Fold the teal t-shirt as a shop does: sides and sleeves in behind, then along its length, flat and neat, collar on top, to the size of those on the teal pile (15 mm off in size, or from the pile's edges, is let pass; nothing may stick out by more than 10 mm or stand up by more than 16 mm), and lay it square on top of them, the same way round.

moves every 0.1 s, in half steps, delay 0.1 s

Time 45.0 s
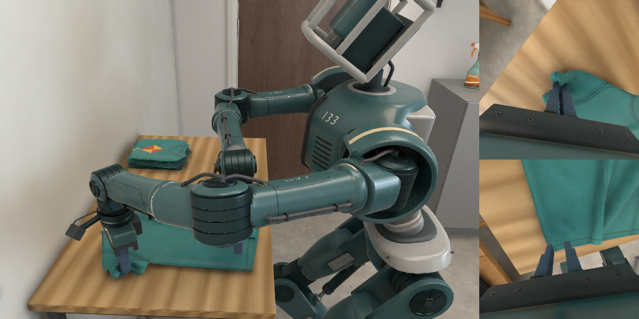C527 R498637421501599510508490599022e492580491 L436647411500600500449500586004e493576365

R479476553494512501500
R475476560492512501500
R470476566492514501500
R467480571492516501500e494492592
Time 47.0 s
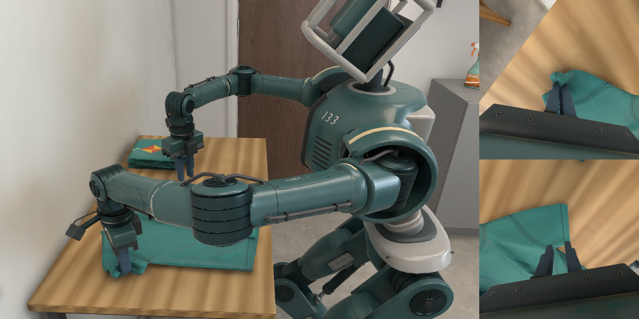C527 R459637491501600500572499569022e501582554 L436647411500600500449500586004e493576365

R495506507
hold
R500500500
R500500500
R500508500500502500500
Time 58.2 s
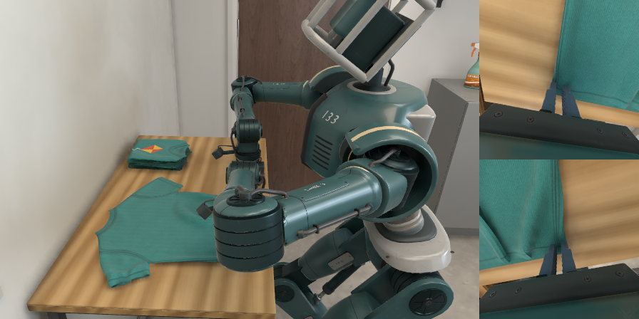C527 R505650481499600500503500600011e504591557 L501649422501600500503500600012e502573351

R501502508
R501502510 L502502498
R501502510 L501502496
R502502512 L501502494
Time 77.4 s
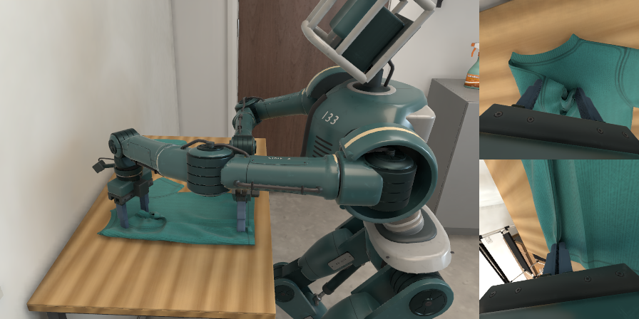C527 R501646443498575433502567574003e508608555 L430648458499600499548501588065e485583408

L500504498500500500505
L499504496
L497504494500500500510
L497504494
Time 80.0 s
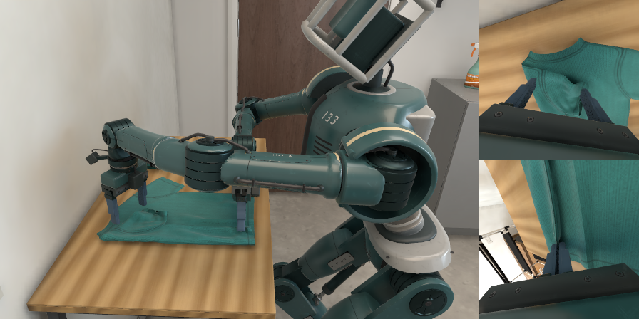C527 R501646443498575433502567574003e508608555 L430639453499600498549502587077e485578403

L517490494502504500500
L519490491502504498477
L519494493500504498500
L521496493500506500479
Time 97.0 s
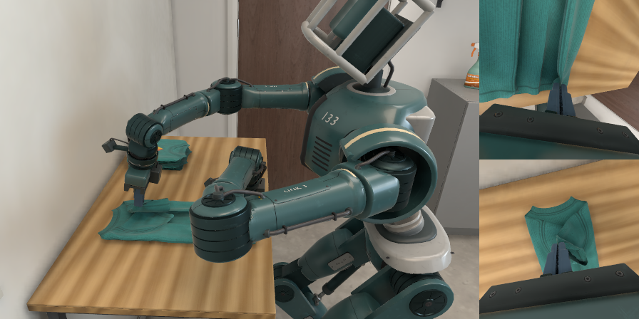C527 R436635451478596518507483598001e490581503 L503642465503585552503448585002e494584361

R497536480507502505500 L501508492516500500500
R500536486506502503500 L499508496516500500500
R499532490506500503500 L500510498514500500500
R499530494504500503500 L500508498514500500500
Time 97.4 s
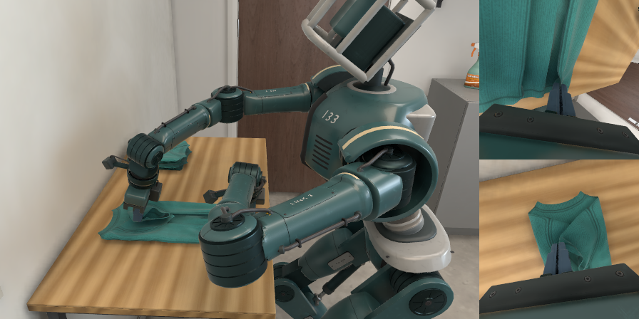C527 R436642447476594523509479597001e491584497 L503644463503579562503438579002e498588355

R500524498504502503500 L500506498510500499500
R500514500 L500504500506500499500
hold
hold
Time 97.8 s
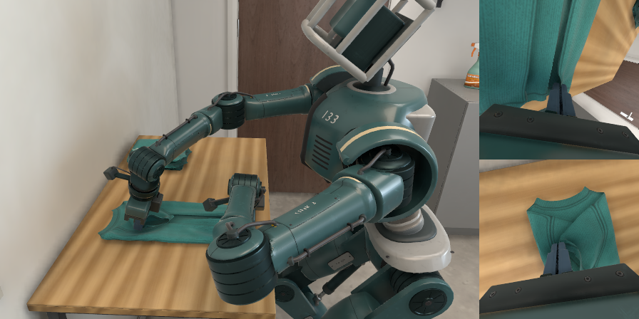C527 R436646446474593525510477597001e491586495 L503645463503575566503434575002e500590353

hold
R500500498500500500512 L501496504500500500511
R499500496500500500527 L501494508500500500520
R499498496 L499492510
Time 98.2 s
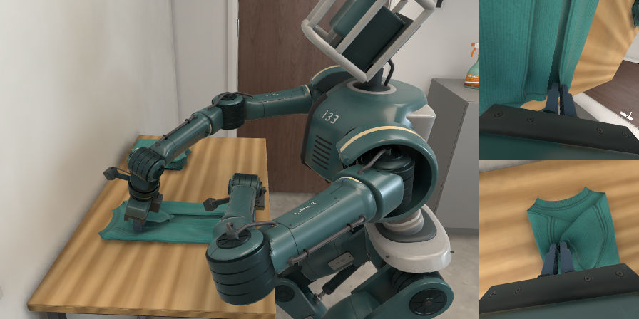C527 R436646446474593525510477597015e491586495 L503645464503575566503434575014e500590354

R499496496500500500514 L499492506500498500510
R499492496 L500494500502498500500
R501492494 L501496492
R501490494 L498498484
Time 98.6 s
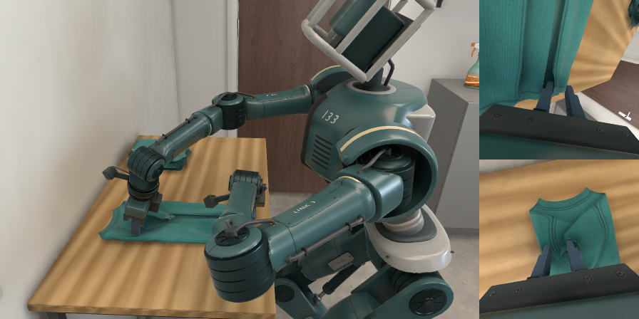C527 R436644445474593525510477597029e492585494 L503643464502574567502433574024e500590353

R499488494 L497496480
R499482496498498500500 L499494476496500501500
R500478498496498501500 L500490470492500499500
R502474504492498501500 L500486466484500500500
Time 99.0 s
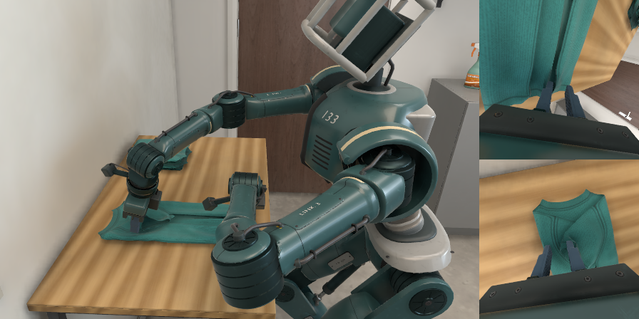C527 R436641444474594524509478597029e491584494 L503642459502576565502435576024e503587349

R503472508490498501500 L497480462478500501500
R506470515490498501500 L497474462472500502500
R507468521488496500500 L497470462468500502500
R508470529484496500500 L497466464466500500500
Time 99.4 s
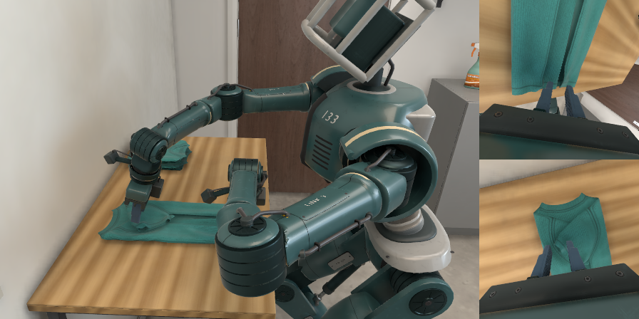C527 R437635447473595516507485599029e490581504 L502637451501587550502450587024e502579349

R507472535482496500500e498486579 L498466468466500500500e485442528
R507476539482496500500 L498466470466500502500e486442532
R507480539484494500500 L499470476468500502500e485450538
R506486528490496499500 L500480486478500501500e488468530
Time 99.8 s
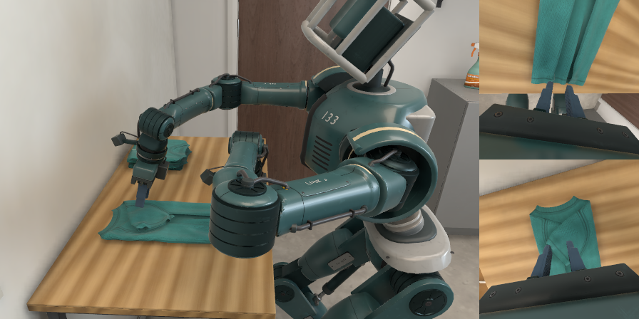C527 R439630455472596503504498600029e489579520 L502630445501596528503472596024e499567355

R501496510 Le494488515
R500500498500500500500
hold
hold
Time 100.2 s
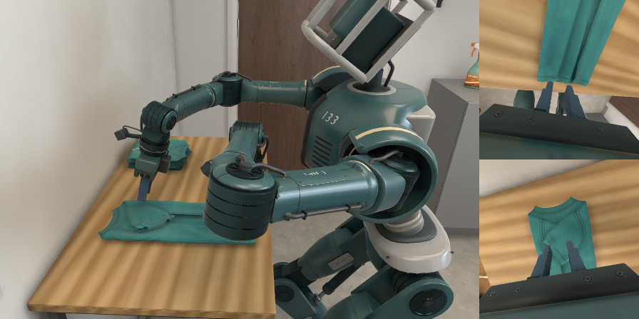C527 R439629456472596501503500600029e490579522 L502629444501597524503476597024e499566357

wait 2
R501500508500496498500 L491498493498496498500
R502498516502490498500 L482496488494492499500
R503498522504486498500 L476494485492488499500
R505496524504484498500 L474494483492486499500
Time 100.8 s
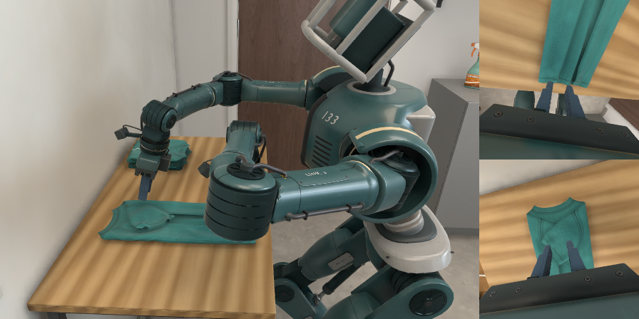C527 R439629458473596501498499600029e490579525 L500628443501598522499478598024e499565356

R503496526503482496500 L471494480492484499500
R503496526503482496500 L471494480492484499503
R503498526503482496500 L469494482490482499500
R503498526503480496500 L467494482490482497500
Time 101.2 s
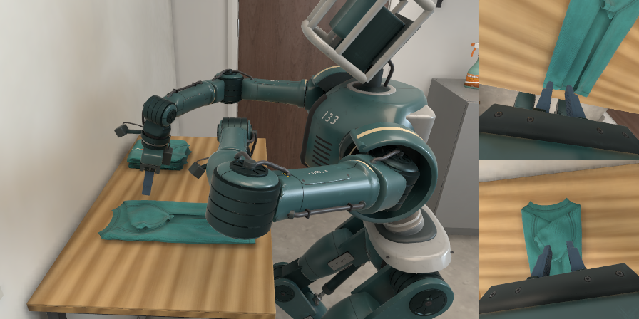C527 R440628463476597500486496599029e491579529 L494627438499599516487484598027e500564356

R503498526503478496500 L465494482488482498500
R503496524505478495500 L463494481488480498500
R503498524505478495500 L461496483488480500500e498484512
R501498522505476495500 L459496483488478500500
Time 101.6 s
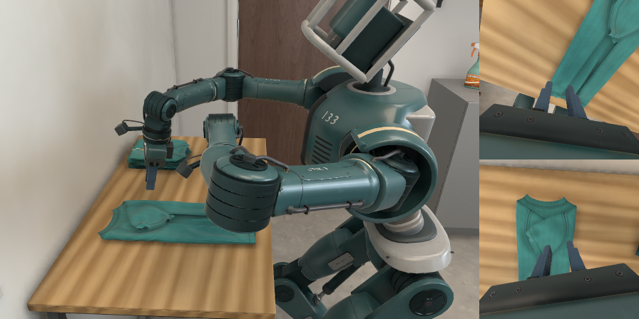C527 R440628469479598500471494595029e492579533 L487626435500600508473493596027e499562357

R500500518505474493500 L460498485490476497503
R498498514505474493500 L458498487492474497500
R498500512503472496500e503492508 L457500491496470499500
R498500512503470496500 L457502495502468500500
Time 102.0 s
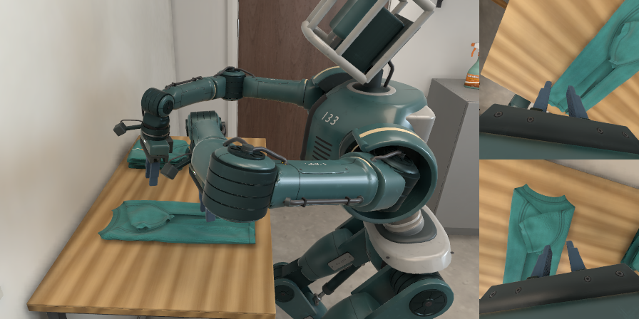C527 R440628472484599500453492588029e492579535 L478625432501600501457499590030e498561360

R497500510503468496500 L455504496504466499500
R497502506503468496500 L453504498504466498500
R495502509503466496500 L452504502504464498500
R493502509503468496500 L454504504504464499500
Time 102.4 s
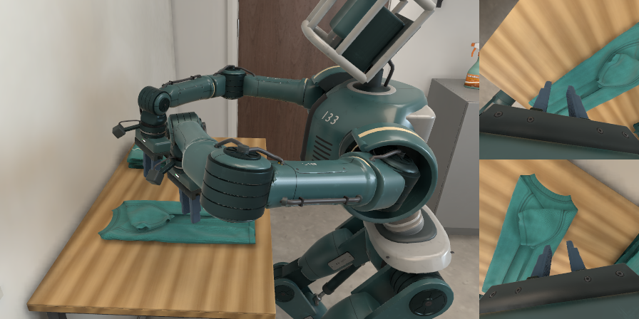C527 R440628474487599499434492574029e492578535 L469626431502600504436498577030e497562361

R493502507503468496500 L454504504504464499500
R495504505501468494500 L452504504504466499500
R495504505501466494500 L452506506506466499500
R493502505503466496500 L452506506506464499500
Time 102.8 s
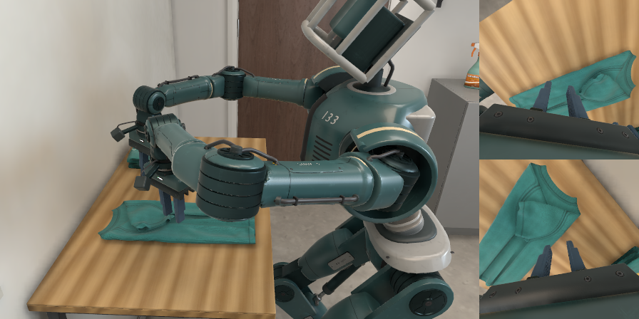C527 R438628476492600499418494557029e492579534 L459627432502600507418497558030e495564364

R490502503504468498500 L450506506504464498500
R490504501502470498500 L453506508504468498500e489502524
R488506500498474498500 L451508510506474497500
R484506498494478499500 L451508510506478499500
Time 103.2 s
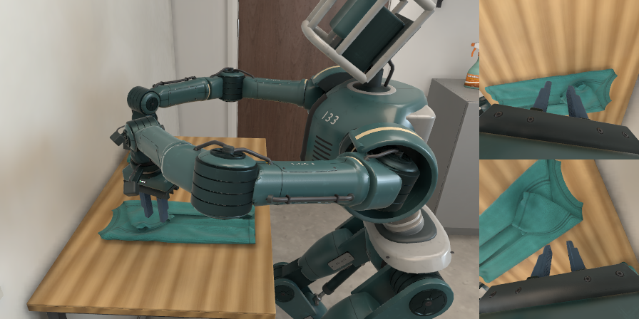C527 R436629477495600499407495536029e491580531 L449628433501599511407497536030e492565369

R479508497492480499500 L451510512506480497500
R477510497492480499500 L449510515506480497500
R475512495492482499500 L452512516506482497500
R475514493492482499500 L454514516506482499500
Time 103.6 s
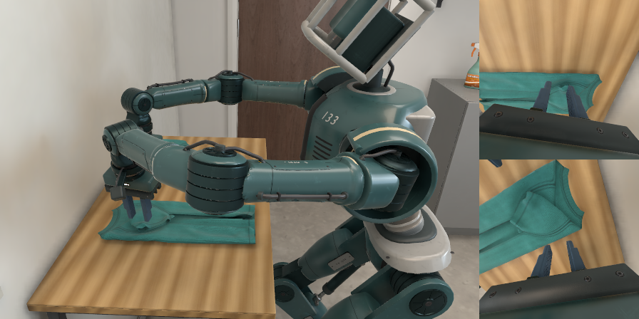C527 R432631476497600493402498522029e491582529 L438630436502599515402498522030e489569375

R475514495492482501500 L458514516504482498500
R477514495494482501500 L459514513504482498500
R477514497494484499500 L463514511504484498500
R481514494494486499500 L467514508504486499500
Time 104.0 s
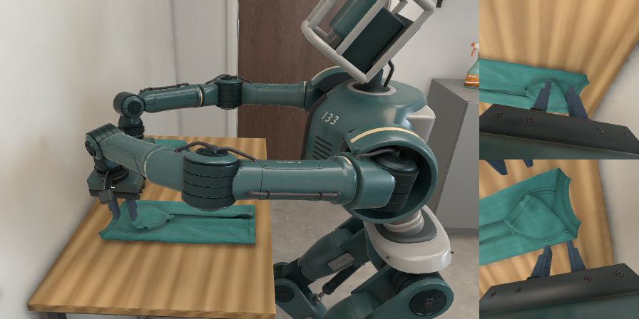C527 R427634475499599488400500509029e490584523 L430633439502598519400500509030e487573383

R483514496 L473514508504492499500
R483516496500496500500 L475514507502496498500
R484516498500500498500 L478516505
R486518498500500498500 L480518505500500498500
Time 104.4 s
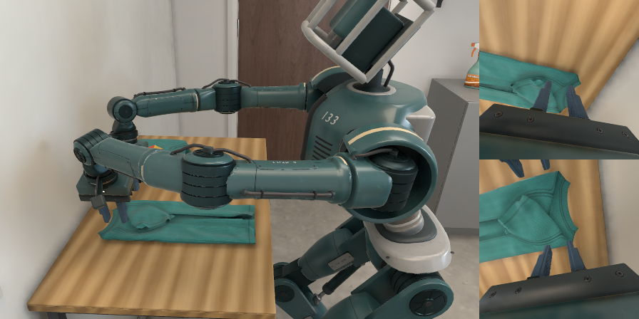C527 R424637474501599486400501503029e489585517 L424636440503598521400502503030e485577390

R488516500500500498500 L482518504
R490516497 L484518504500500498500
R490516497500500498500 L486516502
R492514499 L490514501
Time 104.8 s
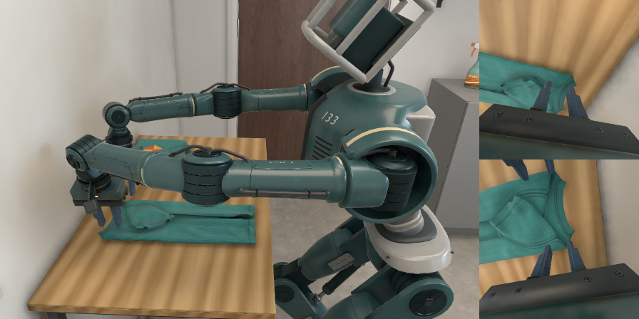C527 R421640474502599486400503503029e489586510 L420640441504598521400504503030e485580397

R496508499 L494508501
hold
hold
L500500500
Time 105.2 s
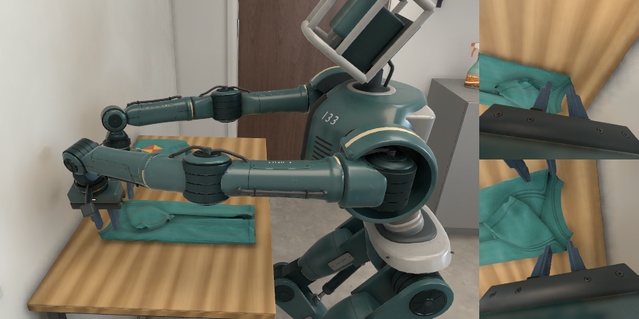C527 R420642473503599486400503503029e489586507 L419641441504598521400503503030e485581398

hold
R499504506 L498504498498500498500
R497508510496502499500 L494508497
R495512511494502497500 L494514499498500496500
R497514510494500497500 L494516497
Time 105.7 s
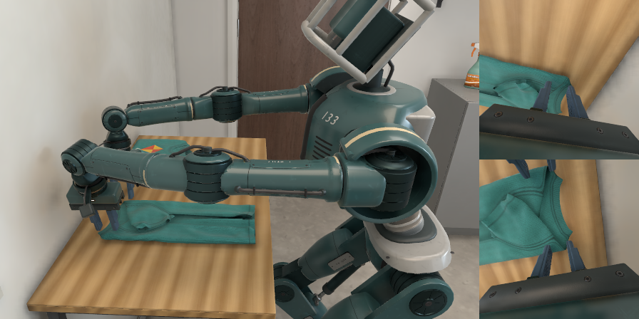C527 R420643475504598483400505504029e490586506 L418643441505598520400505503030e485583402

R499516504 L496516499498500498500
R497518504498500500500 L498516498
R498516500 L500516502
R498516502 L498514500
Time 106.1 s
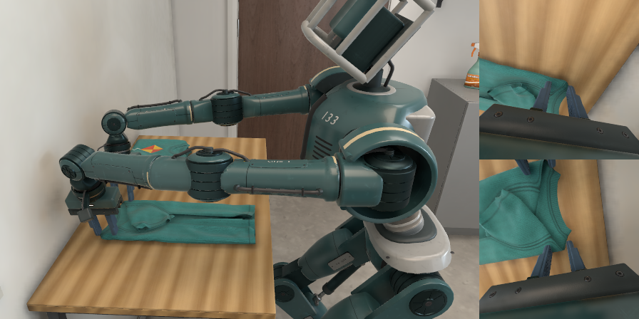C527 R419647476505598481400505504029e490588504 L418646440506598519400506503030e485585407

hold
hold
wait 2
R500504500 L500502500
R500506500 L500506500
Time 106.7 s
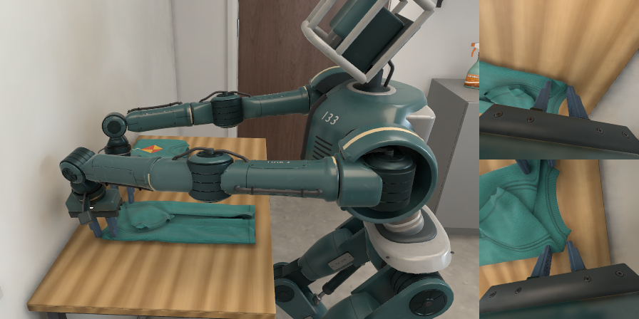C527 R419648476505598481400505503029e490588502 L418647440506598519400506503030e485586408

R500508498 L500508502
R500506498 L500508502
R502506498 L502506502
R502508498 L502508502
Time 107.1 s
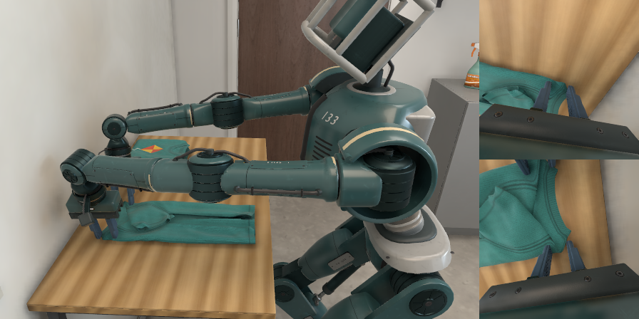C527 R419649476504598481400505503029e490588501 L418648441506598519400506503030e486587408

R500508498 L500508502
hold
hold
L500508502
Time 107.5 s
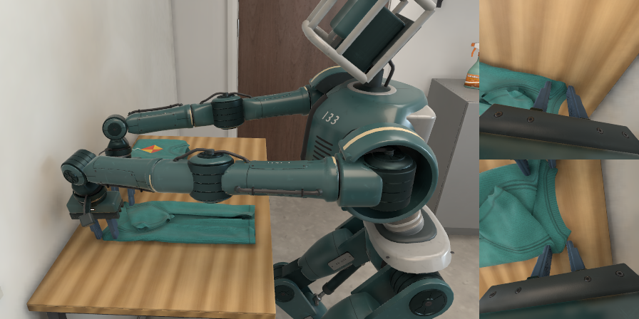C527 R420649476504598481400505503029e490589501 L418648441506598519400506503030e486587408

R500508498
hold
L500510502
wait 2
R500508500500500500496 L500508502500502500495
R502508498 L502508502
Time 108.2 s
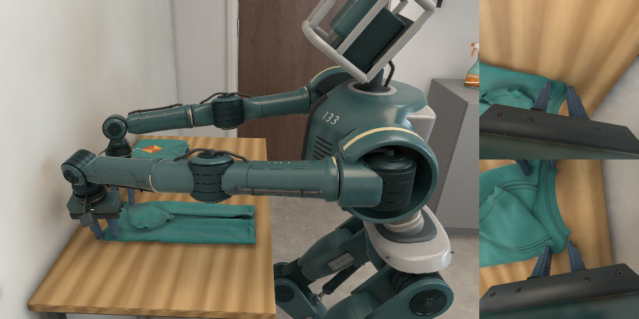C527 R420649476504598481400505503029e490589501 L418648441506598519400506503030e486587409

R502508498500500500495 L504508501500500500490
L502508500
L502508500
L500508500500500500503
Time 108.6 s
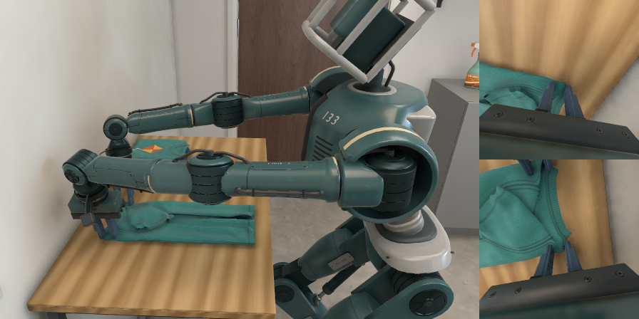C527 R420649475504598482400505503022e490589504 L419648441506598519400506503021e485586405

hold
hold
hold
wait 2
R500508500500502500496 L502508500500500500494
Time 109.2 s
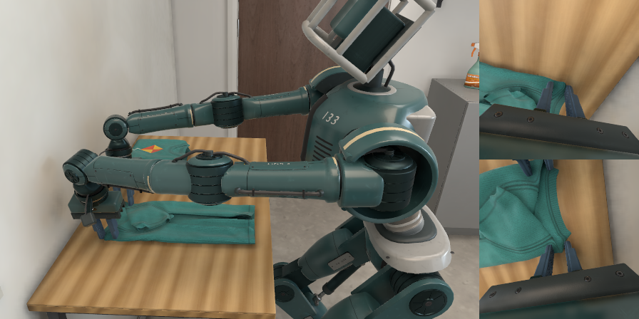C527 R420649475504598481400505503022e490589504 L419648441506598519400505503023e485586406

R504508499 L506508499
R504510501500500500495 L506508499500500500495
R504510501 L506508499
R504508499500500498496 L504508499500500500497
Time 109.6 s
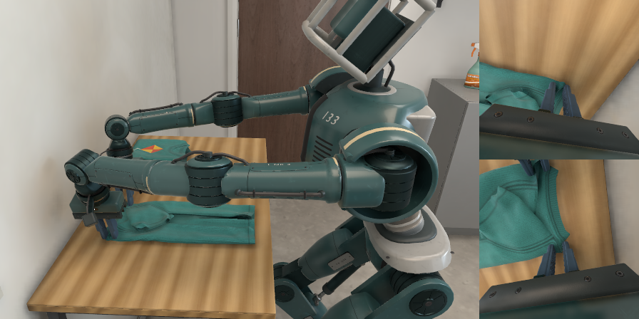C527 R421649475504598481400505503015e490590509 L420648441506598519400505504015e485585402

R506510499 L504508499
R506508501500500500494 L504508499500500498494
R506508501500500500494 L508508499500500498494
R504510501 L506510501
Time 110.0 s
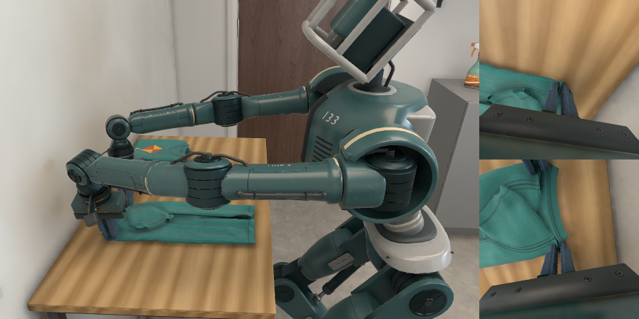C527 R422649475504598481400505503004e490591513 L420648441506598518400506504004e485585400

R504508499
L502508500
R502510500
hold
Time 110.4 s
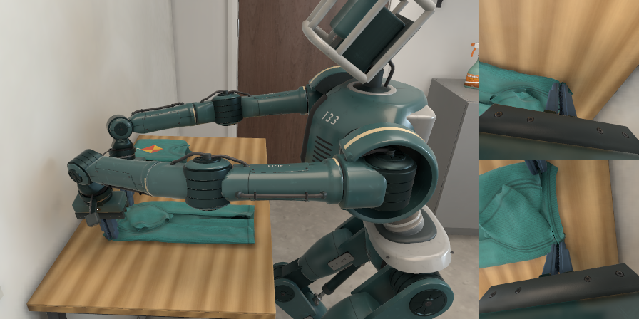C527 R422649475504598481400505503004e490591513 L421648441506598519400505504004e485585399

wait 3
R502500500500500502500 L504500499500500502500
R504490501501500504500 L506492499501500504500
R506480501499500506500 L508482499501500508500
R508472501499500508500 L508472499501500510495
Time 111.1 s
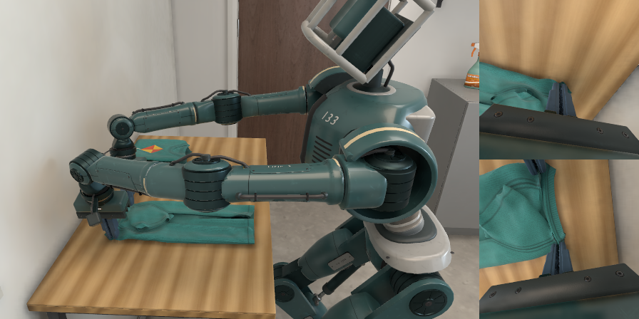C527 R423648475502598481400503503004e490591519 L422647441504598519400503504003e485582394

R512470500501500508500 L512468498501498508500
R516468500501500508500 L514470498501498506500
R520470499501500508500 L518472498501500508500
R522472499501500508500 L520472497501500508500
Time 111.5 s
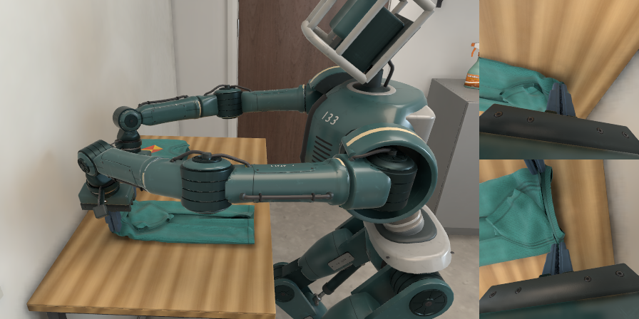C527 R426642475496598481400496504004e491589528 L424641441498598519400497503002e486577385

R522478499501500506500 L522476497501500506500
R522480499499500506500 L522480497501500506500
R522484499 L522486497501500506500
R520488499501500504500 L520488497501500504500
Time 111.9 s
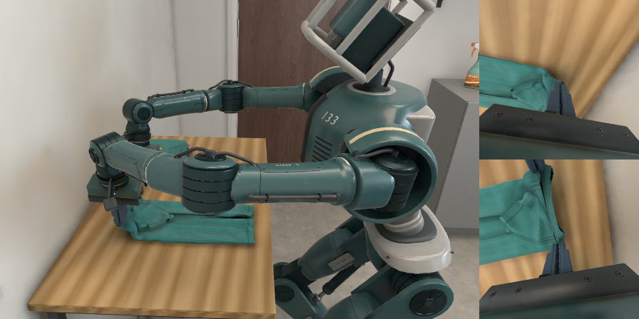C527 R430637475491598481400491504004e493589535 L429636440492598520400492503002e488573378

L512494498
hold
hold
R502500500
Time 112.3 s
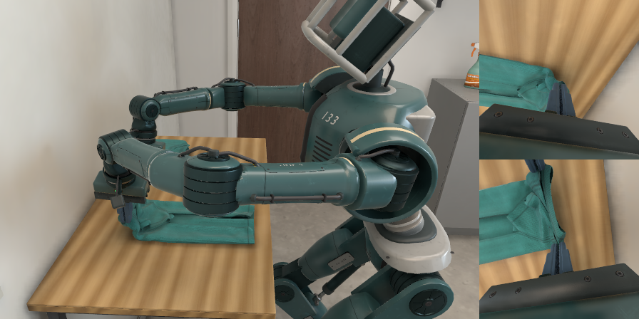C527 R432636475489598481401490504004e493588536 L431635440491598520400491503002e488572377

hold
hold
R506494499500500502500 L508494499499500504500
R514484500501500506500 L516486500499500508500
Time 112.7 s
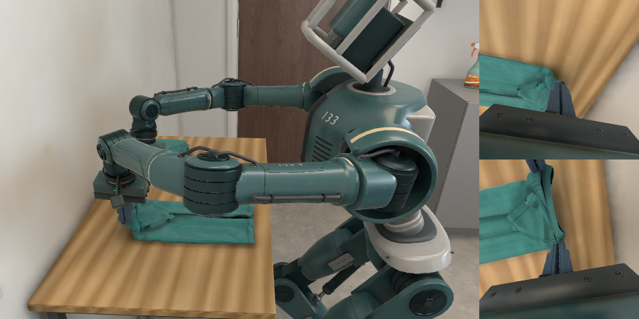C527 R432636475489598481401490504004e493588537 L431635440491598520400491503002e489571376

R522476499499500510500 L522476499500500512500
R526474499500500512500e513484535 L526474499500500512500
R528474498502500512500 L530472498500500512500
R530470500502500512500 L532472498502500514500
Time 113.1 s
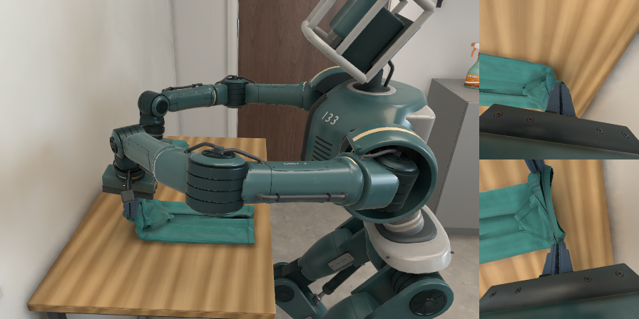C527 R437631475482597481402482504004e496586543 L436630440483597519402482503002e492566370

R532470500502500514500 L532472498502500514500
R532470500500498514500 L532472498500502514500
R530474500500498512500 L530472498500500512500
R528474500501500510500 L528474498500500512500
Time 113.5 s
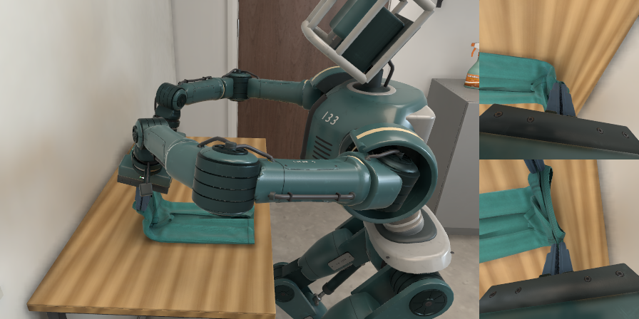C527 R444625475473594481404473503004e498584549 L443624440473594520404472504002e495562364

R526478499501500510500 L524476499501500510500e516476484
R520482499501500508500 L520482499501500508500
R512492500 L512490500
hold
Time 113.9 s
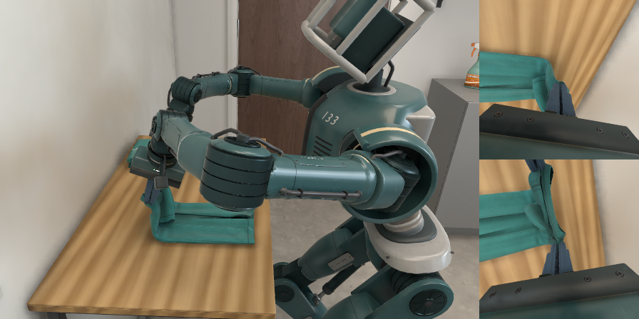C527 R448620474466592482406466503004e500582552 L448619440467592520406465503002e498558362

R500500500500500500500 L500500498
hold
R500500500
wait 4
B496500500
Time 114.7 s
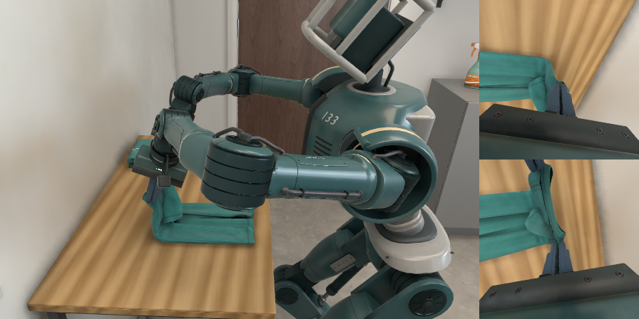C527 R449620474466592482406466503004e500582552 L448619439467592520406466503002e498558362

B485499501
B469499501
B456498502
B452498502
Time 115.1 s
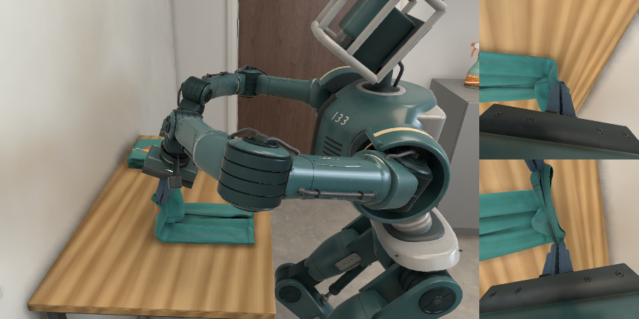C527 R459620474466592482406466503004e510582552 L458620439467592520406466503002e509558362

B458499502
B474500501
hold
hold
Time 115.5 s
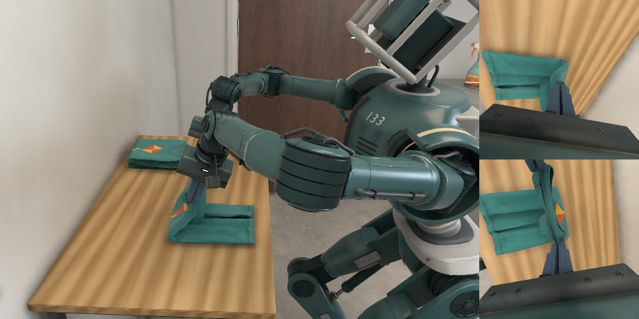C527 R472620473466592482406466502004e522582551 L471619438466592520406465503002e522558361

hold
hold
hold
hold
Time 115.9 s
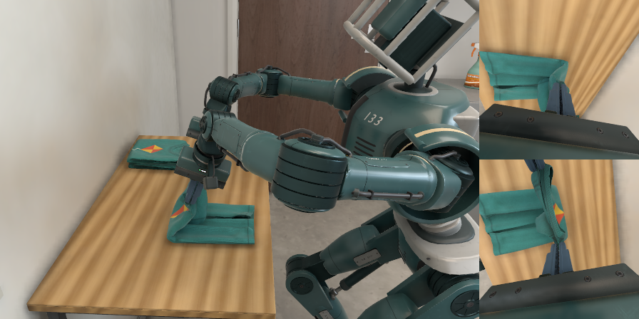C527 R471620473466592482406466502004e521582551 L470619438467592520406466503002e521558361

hold
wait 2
B493501500
B480502500
B467504500
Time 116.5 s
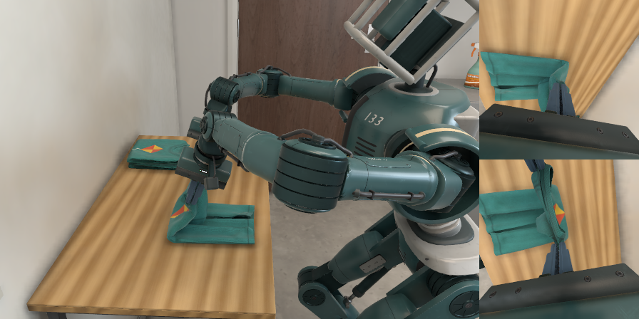C527 R474621473467592482406466502004e525582551 L473620438467592520406466503002e524558361

B464504500
B473503500
hold
hold
